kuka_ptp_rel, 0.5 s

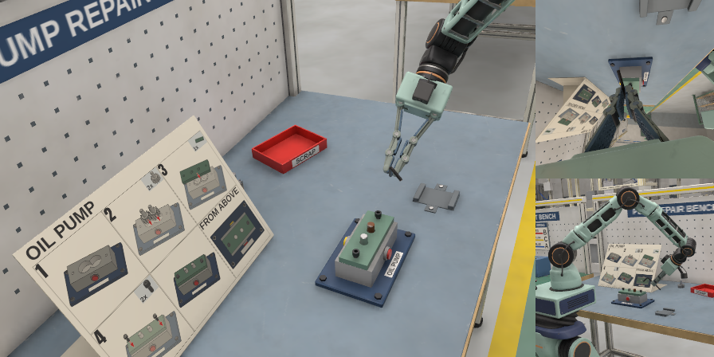R joints 53 48 10 90 32 76 19, 446 -191 130, 13 74 -66, -97 -5 -24, 5. Torso joints 359. Base. Camera 194 620 702, 47 -68 -57, -86 -50 -11

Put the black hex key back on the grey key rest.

PTP_REL {A1 -5.89, A2 -1.60, A3 -12.04, A4 -0.67, A5 -0.17, A6 0.68, A7 34.13}
GRIP(0.0)
